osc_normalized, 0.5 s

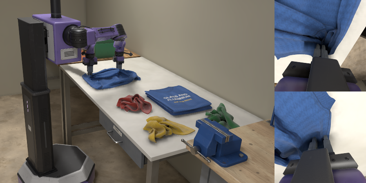R 546 31 816, 0 -1 -100, 31 95 -1, 25. L 311 57 826, 0 0 -100, -99 17 0, 6. Base. Camera -749 -1788 1546, 59 72 -37, 79 -62 5

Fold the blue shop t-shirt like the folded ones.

[-0.006, -0.028, 0.000, 0.001, 0.002, 0.001, 0.70, 0.000, 0.000, 0.000, 0.000, 0.000, 0.000, 0.84, 0.000, 0.000, 0.000]
